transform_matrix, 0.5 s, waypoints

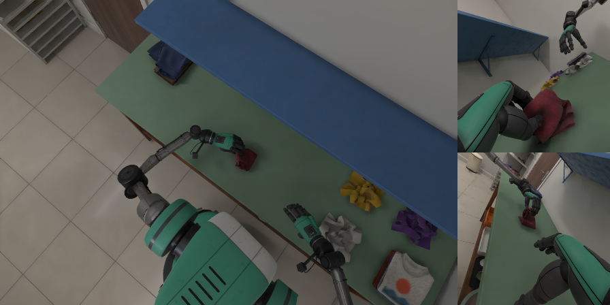R 368 -145 109, 10 24 -97, 40 88 26, 96, tips 15 -12 123, 21 106 124, 4 107 125, -13 107 121, -28 104 102. L 482 211 49, 25 -68 -69, -24 65 -72, 6, tips 20 -40 122, 21 -63 127, 4 -60 127, -13 -54 123, -28 -52 109. Base. Camera 195 48 1219, 21 17 -96, 61 -79 0
right matrix: -0.912 0.397 0.099 0.368 0.409 0.881 0.239 -0.145 0.008 0.259 -0.966 0.109; gripper: 0.096; thumb: 0.015 -0.012 0.123; index: 0.021 0.106 0.124; middle: 0.004 0.107 0.125; ring: -0.013 0.107 0.121; little: -0.028 0.104 0.102
left matrix: -0.939 -0.240 0.247 0.482 -0.344 0.650 -0.678 0.211 0.003 -0.721 -0.693 0.049; gripper: 0.006; thumb: 0.020 -0.040 0.122; index: 0.021 -0.063 0.127; middle: 0.004 -0.060 0.127; ring: -0.013 -0.054 0.123; little: -0.028 -0.052 0.109
base: 0.000 0.000 0.000

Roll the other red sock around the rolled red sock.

right ring: -0.013 0.108 0.122
left matrix: -0.943 -0.227 0.245 0.482 -0.334 0.649 -0.683 0.212 -0.004 -0.726 -0.688 0.048; gripper: 0.000; thumb: 0.021 -0.074 0.103; index: 0.019 -0.034 0.115; middle: 0.005 -0.045 0.120; ring: -0.013 -0.051 0.122
